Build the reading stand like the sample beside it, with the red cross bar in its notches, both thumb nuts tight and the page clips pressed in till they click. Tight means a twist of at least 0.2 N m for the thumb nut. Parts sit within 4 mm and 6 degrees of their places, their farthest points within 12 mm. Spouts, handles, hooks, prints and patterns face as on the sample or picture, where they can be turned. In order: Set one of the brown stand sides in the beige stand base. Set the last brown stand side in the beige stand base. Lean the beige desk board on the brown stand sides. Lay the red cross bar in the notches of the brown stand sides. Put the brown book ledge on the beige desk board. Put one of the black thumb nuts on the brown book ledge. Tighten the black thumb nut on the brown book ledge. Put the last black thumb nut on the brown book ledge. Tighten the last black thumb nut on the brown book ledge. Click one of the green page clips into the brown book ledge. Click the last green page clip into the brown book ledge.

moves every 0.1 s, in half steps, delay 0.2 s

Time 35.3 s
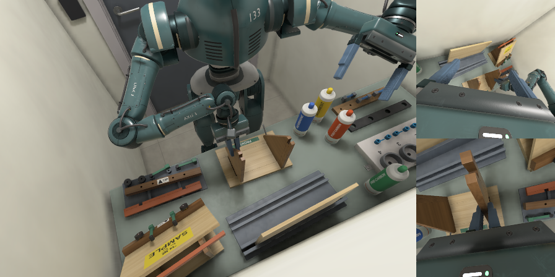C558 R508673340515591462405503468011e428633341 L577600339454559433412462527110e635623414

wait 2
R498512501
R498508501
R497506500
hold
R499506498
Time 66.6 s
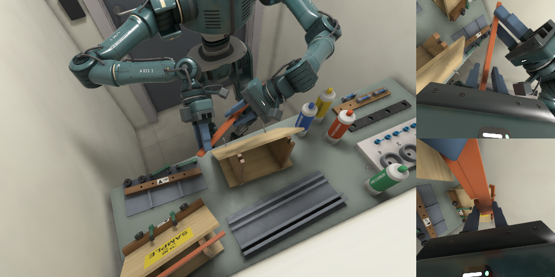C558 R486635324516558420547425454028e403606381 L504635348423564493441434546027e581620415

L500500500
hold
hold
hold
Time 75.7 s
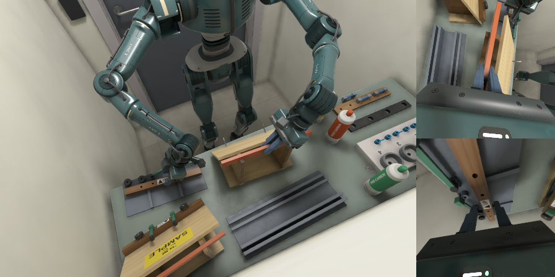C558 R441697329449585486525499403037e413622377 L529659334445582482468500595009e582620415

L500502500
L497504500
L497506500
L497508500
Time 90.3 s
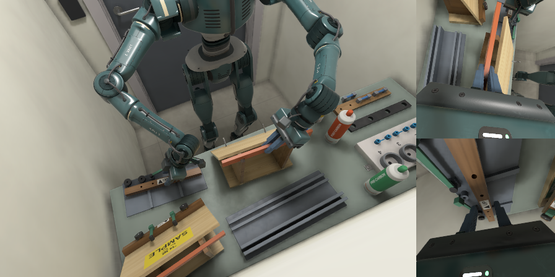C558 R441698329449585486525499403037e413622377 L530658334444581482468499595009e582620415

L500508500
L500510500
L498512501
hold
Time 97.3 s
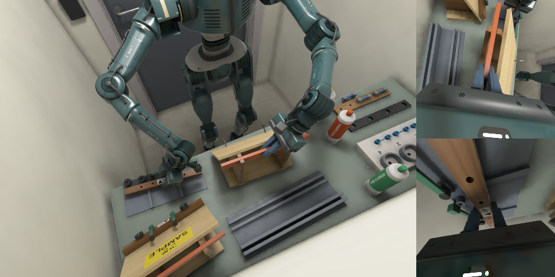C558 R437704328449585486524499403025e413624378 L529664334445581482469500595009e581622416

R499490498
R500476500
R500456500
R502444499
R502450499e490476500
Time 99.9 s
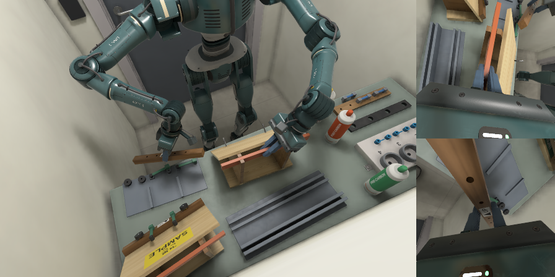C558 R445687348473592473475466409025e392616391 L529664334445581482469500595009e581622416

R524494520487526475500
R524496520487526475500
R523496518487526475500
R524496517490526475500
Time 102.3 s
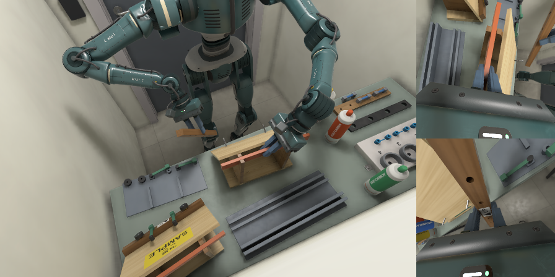C558 R477683369540578452411546500025e384617402 L529664334445581482469500595009e581622416

R531498513511520468500
R530498511511520468500
R530500511511518468500
R531498510511516468500
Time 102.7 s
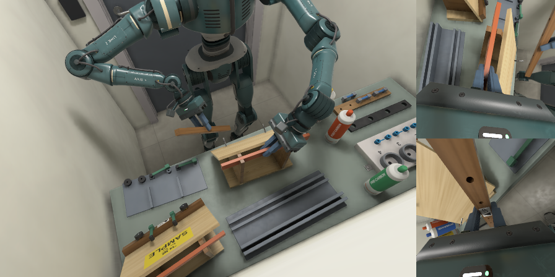C558 R483682371550572451423563515025e384619402 L529664334445581482469500595009e581622416

R531498510514516468500
R532498511516516467500
R532498511516516467500
R530500511516516467500
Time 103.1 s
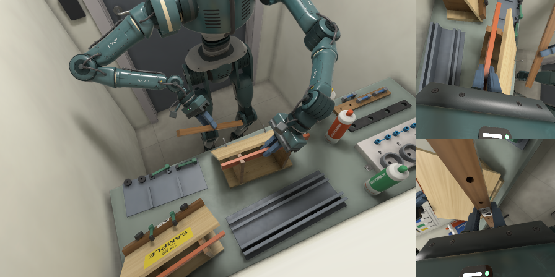C558 R490682374560563451445577532025e385625403 L529664334445581482469500595009e581622416

R531500510516514467500e505536514
R536500514519512467500e506556530
R546502517518510470500e513578542
R565510520514508478500e537606542
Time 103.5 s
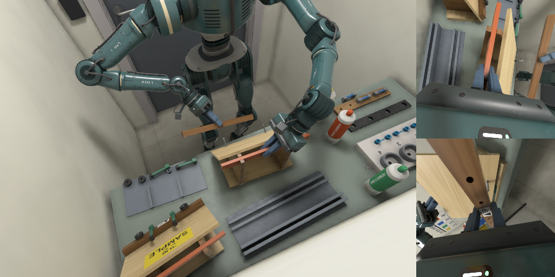C558 R496682376569553451469583546025e387633406 L529664334445581482469500595009e581622416

R583516520507504485500e562620540
R580522513e566604532
R560524502e556572524
R535522490e536540514
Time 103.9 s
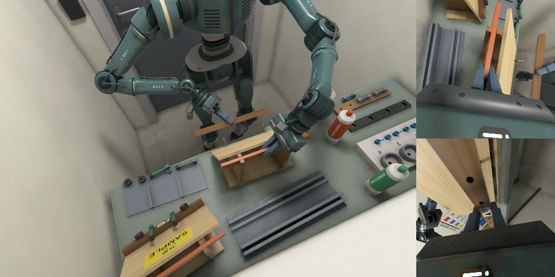C558 R511684380574547452483582555025e397655414 L529664334445581482469500595009e581622416

R516516484e519518506
R505510487
hold
R499498498
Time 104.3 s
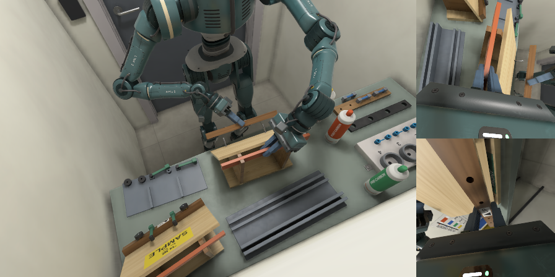C558 R517689378574547452483582554025e402661415 L529664334445581482469500595009e581622416

hold
R499500498
R501502494
R501506492e503508508
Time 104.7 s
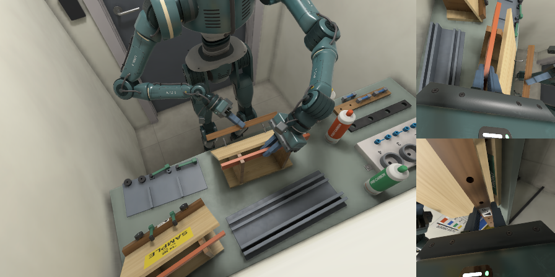C558 R517689377574547452483582554025e402661415 L529664334445581482469500595009e581622416

R502508489e505510511
R502510489e507510510
R504508488e507510507
R505508489e507510507
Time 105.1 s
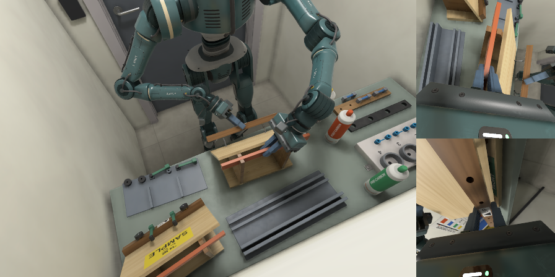C558 R517690375574547452483582554025e403662417 L529664334445581482469500595009e581622416

hold
hold
hold
R503504493
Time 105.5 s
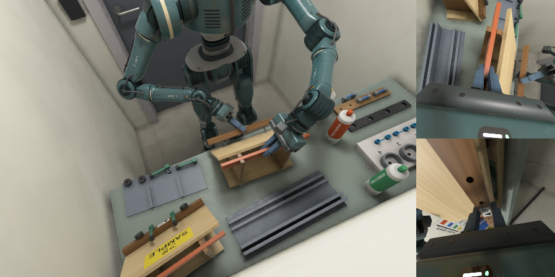C558 R518691374574547452483582554025e404663418 L529664334445581482469500595009e581622416

R504510485
R508516477
R510518476
R507514478
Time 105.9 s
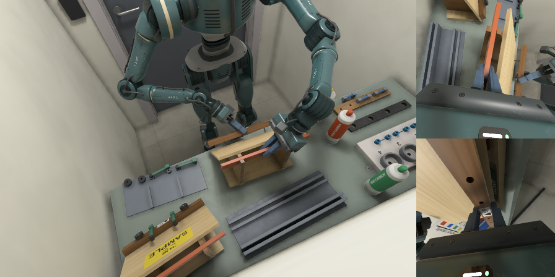C558 R519693371574547452483582554025e406664417 L529664334445581482469500595009e581622416

R504510485
hold
R500502497
hold
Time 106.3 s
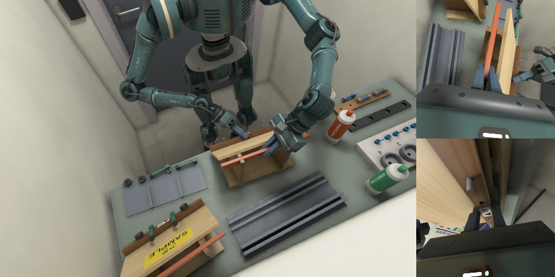C558 R520695368574547452483582554025e407664415 L529664334445581482469500595009e581622416

hold
R500502497502500499510
R500502497502500499509
hold
R500500500500500500500
R495496503
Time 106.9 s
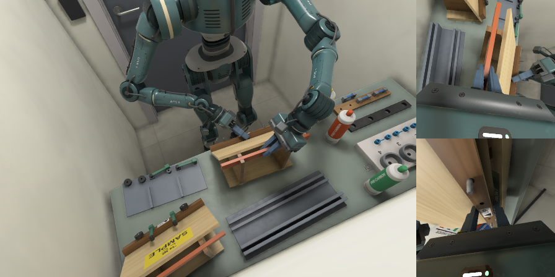C558 R520696368574547452484582555034e407664415 L529664334445581482469500595009e581622416

R487490509
R474484518500500500508
R463478524e463484531
R444474525e449470531
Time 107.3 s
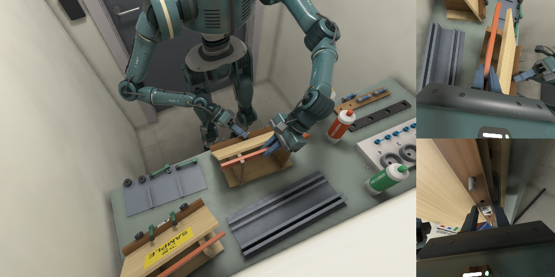C558 R517694370574547452484582555034e404663416 L529664334445581482469500595009e581622416

R422472521502500503500e430446525
R405478511505500511500e420422512
R394490496512500521500
R391500481515498529500
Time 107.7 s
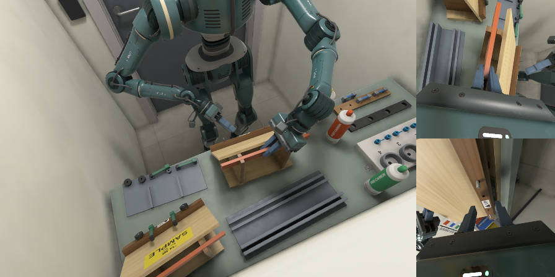C558 R502688374572550453481581556042e391652421 L529664334445581482469500595009e581622416

R389506468517498532500
R391508459519498533500
R390512455519498533500
R394510450519498533500
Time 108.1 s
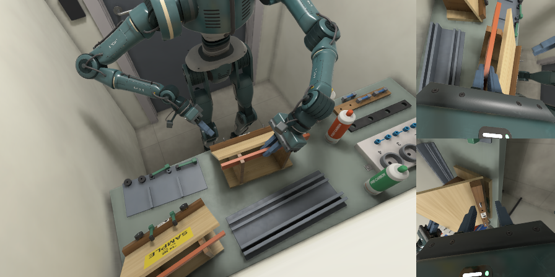C558 R480689368560570461464567564042e380625413 L529664334445581482469500595009e581622416

R397510447520498532500
R399508446520496532500
R401508445520496532500
R404506443519496531500
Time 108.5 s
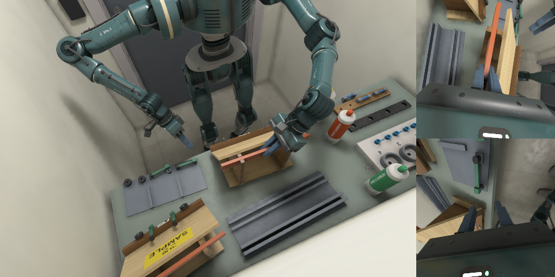C558 R458690357542586471449549571042e378612411 L529664334445581482469500595009e581622416

R405508442519496531500
R405508442519496531500
R404510443520496532500
R405514445519496531500
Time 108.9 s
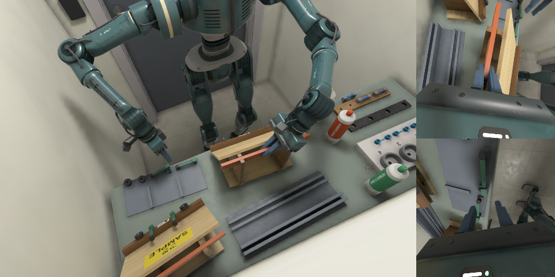C558 R437692345523596485439526575042e380617409 L529664334445581482469500595009e581622416

R407518448518496529500
R420522456513498522500
R440524466506500513500
R463526479502500506500
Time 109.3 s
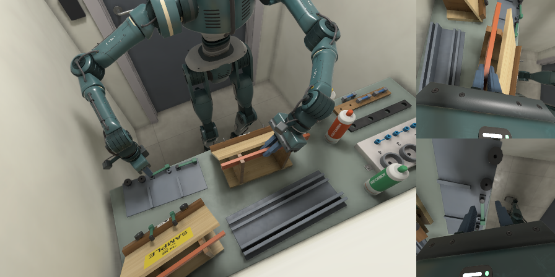C558 R419695334505600498434505575042e386627403 L529664334445581482469500595009e582622416

R484526491
R498522497
hold
hold
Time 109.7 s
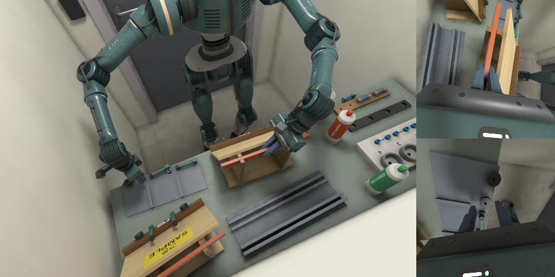C558 R414700332502600499434502575042e388630401 L529664334445581482469500595009e581622416

hold
R499514498
R499526498
R500532500
R500528500498498501500
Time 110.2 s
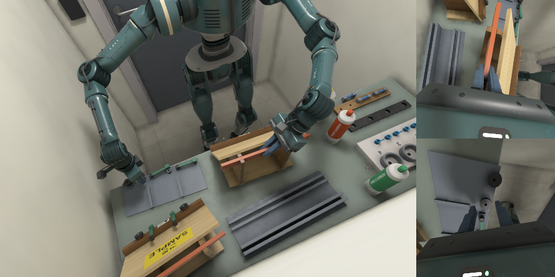C558 R414702332502600499434502575042e389631401 L529664334445581482469500595009e581622416

R500518500
hold
hold
R502500499500500500460
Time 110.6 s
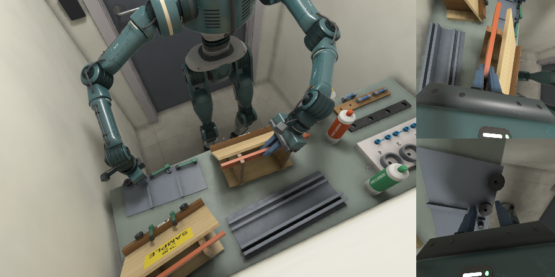C558 R414707332501600498434502575042e389633401 L529664334445581482469500595009e581622416

R502500499500500500460
R500500500500500500460
hold
hold
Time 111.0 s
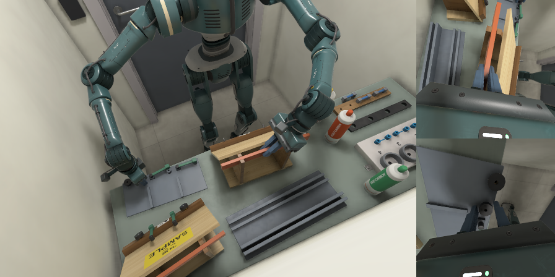C558 R414707332501600498434502575029e389633401 L529664334445581482469500595009e581622416

hold
R500498497
R499490498
R500478500
R500458500
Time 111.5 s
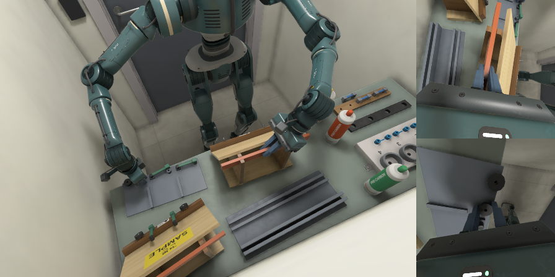C558 R414706332501600498434502575028e389632401 L529664334445581482469500595009e581622416

R502444499
R499450498
R500468500
R500484500
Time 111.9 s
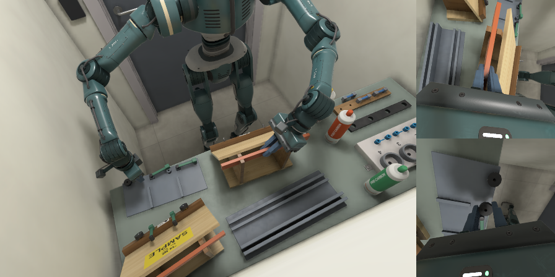C558 R414696332501600498434503575028e387628402 L529664334445581482469500595009e581622416

hold
hold
R500502500500502500500
hold
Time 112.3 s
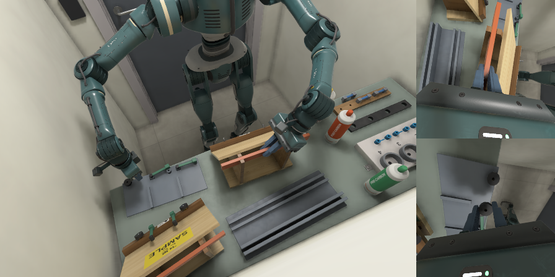C558 R414694332501600498433502575028e387627402 L529664334445581482469500595009e581622416

hold
R509494506500498500500
R521486517499496498500
R546478527493490497500e484472511
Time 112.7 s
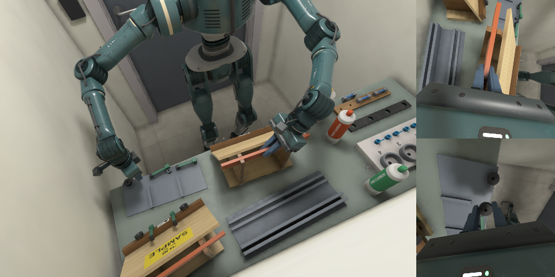C558 R414694332501600498434503575028e386627402 L529664334445581482469500595009e582622416

R567472533488482496500
R584470536483474497500
R593474535482470495500
R595478531481468497500
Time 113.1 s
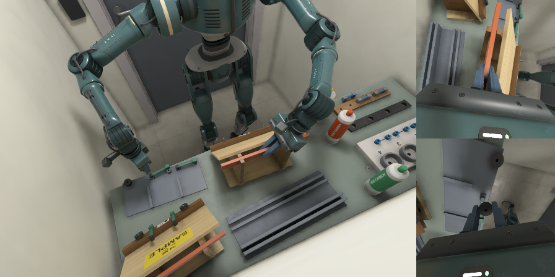C558 R427688339504599490425509566028e383621405 L529664334445581482469500595009e581622416

R597480530479468498500
R599482530477468499500
R599484530476468500500
R599488530476468500500
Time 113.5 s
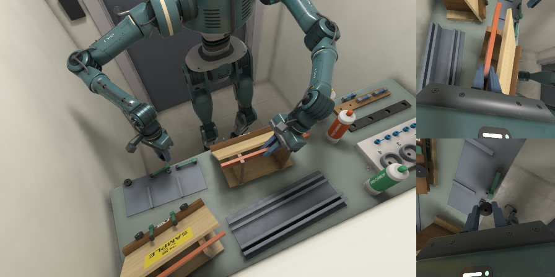C558 R447684346509597476413519545028e384623405 L529664334445581482469500595009e581622416

R598488529475468503500
R599490530476470504500
R599492533475470506500
R597494534475470506500
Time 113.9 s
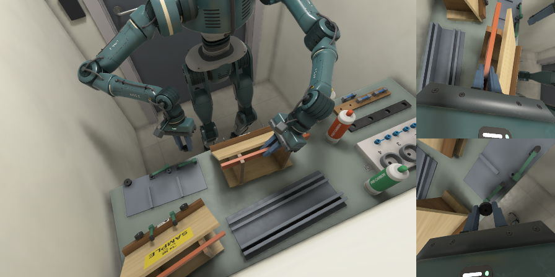C558 R468681352514591462405523520028e391634400 L529664334445581482469500595009e581622416

R597496534473470507500e567558473
R596498536474472508500e575556472
R597500537472472510500e582554474
R595502538474474511500
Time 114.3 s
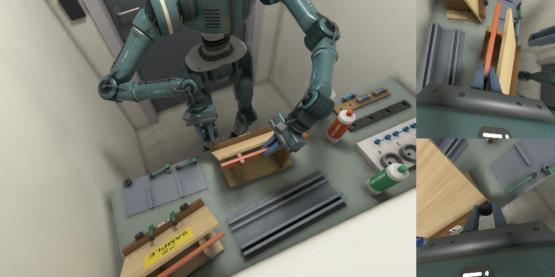C558 R488681360518584449402519496028e404646395 L529664334445581482469500595009e581622416

R593502542474474511500
R591506543472474512500
R591508543470476513500
R590510545471478515500e599528494
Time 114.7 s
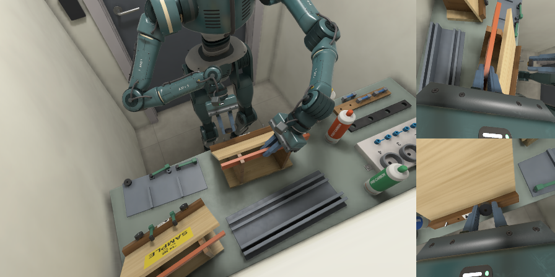C558 R508681369522574437404507474028e423657392 L529664334445581482469500595009e581622416

R588514548471478515500e598520497
R584518551474480516500e595518507
R579520550476482514500e591518515
R565520537482488510500e572514516
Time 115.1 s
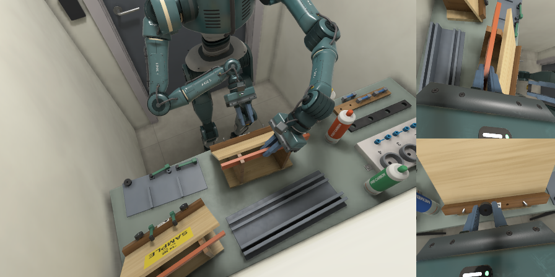C558 R526684379525563427409490460028e444662392 L529664334445581482469500595009e581622416

R548522523491494504500e549510514
R527522503
R514518488501496504500
R505510487494482523500
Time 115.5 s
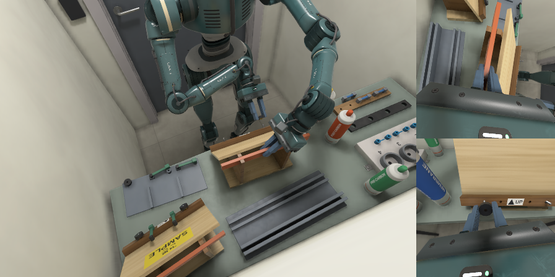C558 R537689384526558423412482457028e455664395 L529664334445581482469500595009e581622416

R501504492484464548500
R499502498477450568500e517458459
R499500498475444579500
R499500498474440584500
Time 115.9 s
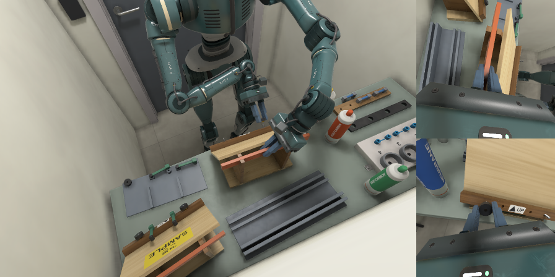C558 R538690383527558423433453442028e457659389 L529664334445581482469500595009e581622416

R499500498472438586500e532440458
R498500497472438586500
R500500497472438586500
R500500497474438584500e539434472
